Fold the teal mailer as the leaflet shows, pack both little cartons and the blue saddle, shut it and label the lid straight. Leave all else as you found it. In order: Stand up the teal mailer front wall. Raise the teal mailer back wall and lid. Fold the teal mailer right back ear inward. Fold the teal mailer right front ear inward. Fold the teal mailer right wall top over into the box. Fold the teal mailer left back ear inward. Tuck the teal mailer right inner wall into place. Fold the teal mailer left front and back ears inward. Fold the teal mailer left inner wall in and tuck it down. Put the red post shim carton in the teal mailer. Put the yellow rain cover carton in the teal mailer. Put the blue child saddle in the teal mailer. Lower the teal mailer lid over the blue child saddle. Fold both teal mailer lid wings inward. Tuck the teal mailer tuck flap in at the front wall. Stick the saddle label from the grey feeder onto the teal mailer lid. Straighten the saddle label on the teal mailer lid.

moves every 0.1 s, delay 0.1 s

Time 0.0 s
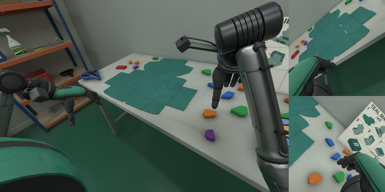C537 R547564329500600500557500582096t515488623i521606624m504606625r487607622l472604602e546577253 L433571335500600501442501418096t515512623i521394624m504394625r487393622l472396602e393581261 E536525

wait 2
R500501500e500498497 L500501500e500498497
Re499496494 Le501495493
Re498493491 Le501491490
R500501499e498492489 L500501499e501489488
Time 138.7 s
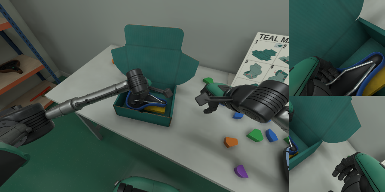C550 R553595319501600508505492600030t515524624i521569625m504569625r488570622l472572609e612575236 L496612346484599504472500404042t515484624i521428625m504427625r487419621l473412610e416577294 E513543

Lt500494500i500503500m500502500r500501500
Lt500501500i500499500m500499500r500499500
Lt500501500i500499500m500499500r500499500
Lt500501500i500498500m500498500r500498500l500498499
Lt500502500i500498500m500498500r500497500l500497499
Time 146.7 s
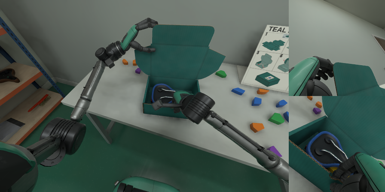C550 R530613326501600507507493600000t516541624i522553625m504552624r488551622l473551609e595587249 L508556375597522513480597484068t517495624i521412625m504411625r487411621l473409608e438590290 E513543

L499504490533503500500t498475498i500513500m500507500
L499505491534501500500t497463494i500519499m500510499r500504500l500504500e503493508
L499508492534500501500t496466491i501521498m500512499
L499509493534500502500t496483494i501513498m500508499
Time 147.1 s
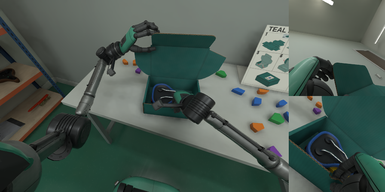C550 R530613326501600507507493600000t516541624i522553625m504552624r488551622l473551609e595587249 L507557370597515517480593531038t522472623i519422625m504419625r487415621l473414609e441587294 E513543

L499509495534500503500t495498499i501504499m500503499r500501500l500501500
L500510497534500504500t493512504i501498501m500500501r500505500l500504500
L500511499533500505500t493522505i501494501m500497501r500506500l499504500
L500512501530500505500t493524504i502493501l500504500
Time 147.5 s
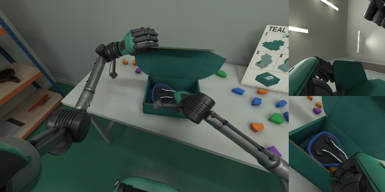C550 R530613326501600507507493600000t516541624i522553625m504552624r488551622l473551609e595587249 L507560368597508523477568570019t522461620i519430624m504426624r487418621l473417609e442584297 E513543

L500509503519501504500t493524503i502494501l500502500
L501506503t494519501i502497501
L501504503501500502500t495516500i502499500
Lt497512500i502500500
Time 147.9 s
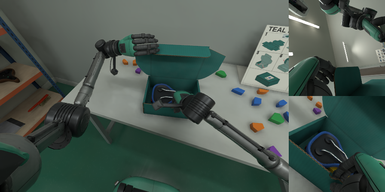C550 R530613326501600507507493600000t516541624i522553625m504552624r488551622l473551609e595587249 L507562367597505525476544586045t515482624i520421626m504423625r487422621l473420609e441581299 E513543

hold
Lt501496500i501502500
Lt502485498i500507499m500502500
L500502503496499501500t502482498i500509499m500503500
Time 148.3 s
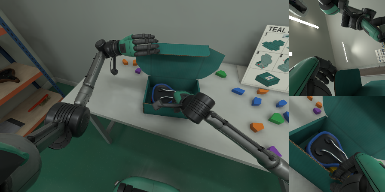C550 R530613326501600507507493600000t516541624i522553625m504552624r488551622l473551609e595587249 L507562367597505525475544586050t513487624i521421626m504423625r487422621l473420609e441581299 E513543

L500498504483498499500t501491499i500506499m500501500r500499500l500499500
L500495505469497498500t500506501i500501500m500497500r500498500l500498500e497510490
L501494506461497497500t500516501i500494500m500492500r500495500l500495500e497513487
R500510499t503527487i498486494m500494497r501496498l500499500 L501494506460497496500t500510501i500499500m500498500r500501500l500501500e497515484
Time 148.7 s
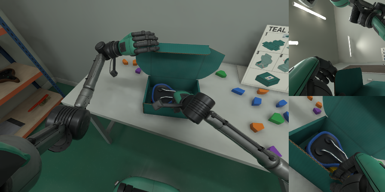C550 R530613326501600507507493600000t516541624i522553625m504552624r488551622l473551609e595587249 L507561368596509525475562574036t515474623i521424625m504424625r487422621l473419609e441584297 E513543

R500504499t501508497i499496498m500498499r500499500l500499500 L501493506460497496500t500509500i501495500m500495500r500496500l500496500
R500500499t500499500i500501500m500501500r500501500l500501500 L501492506460496496500t500504500i501498500m500498500r500498500l500498500
R500500499t500499500i500501500m500501500r500501500l500502500 L500492506460496496500t500508500i501492500m500492500r500492500l500492499
R500496499t500501500i500499500m500500499r500500499l500501500 L496492503465496496500t500503500i500498500m500498500r500498500l500498500
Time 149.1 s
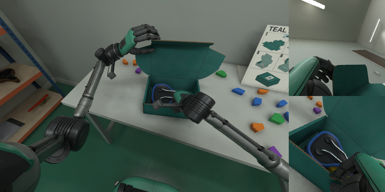C550 R530613326501600506507494600000t516540624i522554625m504553624r487552622l472551609e595587248 L507558369596517521477593528055t515488624i521417625m504418625r487418621l473415609e440590290 E513543

R500481499t500501500i500500499m500500499r500500499l500501500 L480491498479498497500t500503500i500499500m500498500r500498500l500498500
R504465500500500502500t500498500i500502500m500503500r500503500l500503500 L465491495491499498500t500498500i500503500m500502500r500502500l500503500e475503489
R520458502500500508500t500490500i500510500m500510501r500511500l499512500 L459492494496499500500t500494500m500501500
R538462504500501514500t499490499i499510500r501509499l500511500 L463495496493498502500t500496500i500503500m500502500r500503500
